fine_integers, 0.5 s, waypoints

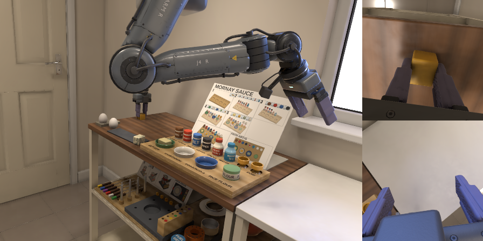R 372 -262 294, 61 -4 -79, 5 -100 9, 94. L -8 660 29, 0 0 -100, 89 45 0, 33. Base. Camera -137 -888 453, 22 94 -27, 98 -20 9
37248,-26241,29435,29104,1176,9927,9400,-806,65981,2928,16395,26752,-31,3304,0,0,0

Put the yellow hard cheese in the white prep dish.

37249,-26239,29437,29105,1176,9927,9400,-505,64511,7897,16394,26774,1,2807,1,-5,0
